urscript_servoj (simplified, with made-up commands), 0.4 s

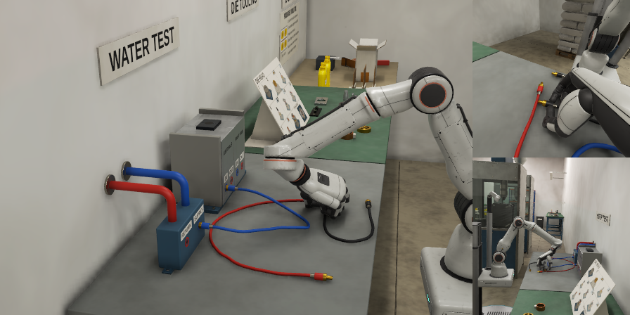R joints -3 21 102 -65 119 154, 469 -131 -3, 5 -50 -87, -100 -8 -1, 1, tips 25 49 153, 26 81 156, 9 62 101, -14 57 91, -30 56 82. Torso joints 317. Base. Camera 442 1514 777, 16 -92 -35, -99 -17 -2
servoj([-0.0493, 0.3617, 1.7804, -1.1390, 2.0791, 2.6926])
rq_move(253)
set_thumb([0.025, 0.049, 0.153])
set_index([0.026, 0.081, 0.156])
set_middle([0.009, 0.062, 0.101])
set_ring([-0.014, 0.057, 0.091])
set_little([-0.030, 0.056, 0.082])
set_torso([0.317])
set_base([0.000, 0.000, 0.0000])

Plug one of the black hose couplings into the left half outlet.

servoj([-0.1061, 0.2425, 1.8089, -1.1923, 2.0641, 2.5992])
rq_move(255)
set_thumb([0.025, 0.057, 0.151])
set_index([0.027, 0.073, 0.152])
set_middle([0.009, 0.062, 0.095])
set_ring([-0.014, 0.058, 0.085])
set_little([-0.029, 0.058, 0.077])
